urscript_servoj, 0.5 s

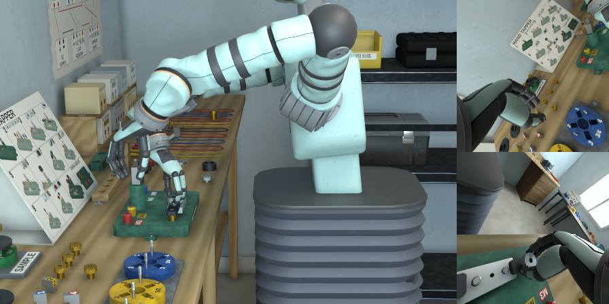R joints 87 15 -75 82 127 -72 -30, 362 147 69, 1 -2 -100, -58 81 -2, 21, tips 12 23 104, 20 56 105, 6 57 105. L joints 38 129 -47 114 148 -39 -17, 397 451 217, 0 0 -100, -94 34 0, 19, tips 13 -23 105, 20 -55 105, 5 -55 105. Torso joints 254. Base. Camera 134 1800 617, 6 -96 -26, -100 -6 -1
servoj([1.5114, 0.2669, -1.3073, 1.4249, 2.2180, -1.2631, -0.5296]) # right
rq_move(188) # right
set_thumb([0.012, 0.023, 0.104]) # right
set_index([0.020, 0.056, 0.105]) # right
set_middle([0.006, 0.057, 0.105]) # right
servoj([0.6645, 2.2590, -0.8132, 1.9978, 2.5823, -0.6890, -0.2986]) # left
rq_move(194) # left
set_thumb([0.013, -0.023, 0.105]) # left
set_index([0.020, -0.055, 0.105]) # left
set_middle([0.005, -0.055, 0.105]) # left
set_torso([0.254])
set_base([0.000, 0.000, 0.0000])

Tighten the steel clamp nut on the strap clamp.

servoj([1.6594, 0.3851, -1.5290, 1.8473, 1.2699, -0.9895, 1.1250]) # right
rq_move(237) # right
set_thumb([0.015, 0.035, 0.102]) # right
set_index([0.019, 0.050, 0.103]) # right
set_middle([0.005, 0.051, 0.103]) # right
servoj([0.6645, 2.2586, -0.8137, 1.9965, 2.5825, -0.6899, -0.2994]) # left
set_middle([0.005, -0.056, 0.105]) # left
set_base([0.000, 0.000, -0.0002])
